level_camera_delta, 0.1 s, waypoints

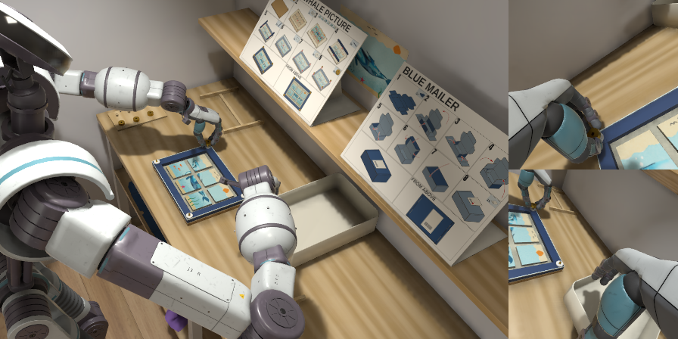R 88 1207 1118, -1 100 0, 41 0 91, 110, tips 22 -7 153, 34 123 155, 9 123 155. L -104 1279 1516, 1 100 0, -87 0 -50, 15, tips 21 -40 153, 33 -74 154, 9 -76 154. Base. Camera 1342, 4 68 73, 100 -5 0

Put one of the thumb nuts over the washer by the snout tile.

R499500500500498500499t500500500i500500500m501499501 L498500500499500501486t500491498i499505498m501505498 B500500500
